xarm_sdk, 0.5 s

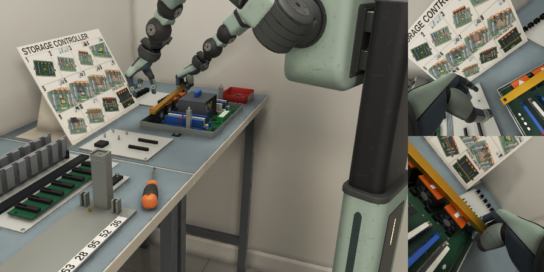R 669 -123 31, 1 1 -100, 92 40 1, 0, tips 12 45 96, 20 48 106, 3 36 99, -8 36 46. L 548 182 120, -10 -24 -97, -82 -53 22, 30, tips 13 -9 105, 13 -68 105, 5 -36 62, -8 -34 55. Base. Camera -434 1052 481, 61 -71 -36, -75 -66 2
right.set_servo_cartesian([668.8, -123.5, 30.6, 179.2, -0.3, 113.4])
right.set_gripper_position(0)
right.move_thumb(12.2, 44.7, 95.6)
right.move_index(20.3, 47.6, 105.8)
right.move_middle(3.3, 36.4, 99.4)
right.move_ring(-8.3, 36.4, 46.5)
left.set_servo_cartesian([547.6, 181.5, 120.3, 167.3, -8.3, -55.0])
left.set_gripper_position(316)
left.move_thumb(12.8, -9.5, 104.6)
left.move_index(12.8, -67.9, 105.2)
left.move_middle(5.1, -36.3, 62.3)
left.move_ring(-8.2, -33.8, 55.2)
base.move(0.0, 0.0, 0.0)

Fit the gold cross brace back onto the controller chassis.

right.set_servo_cartesian([668.8, -123.2, 30.9, 179.2, -0.3, 113.4])
right.move_thumb(8.4, 33.6, 100.5)
right.move_index(18.8, 49.3, 105.5)
right.move_middle(2.5, 44.2, 102.4)
right.move_ring(-8.3, 35.4, 48.5)
left.set_servo_cartesian([546.5, 182.1, 117.4, 151.8, -14.1, -39.7])
left.set_gripper_position(123)
left.move_thumb(12.8, -21.2, 104.6)
left.move_index(12.8, -55.5, 105.3)
left.move_middle(4.7, -36.4, 63.0)
left.move_ring(-8.1, -33.8, 55.1)
base.move(-0.1, -0.1, 0.0)
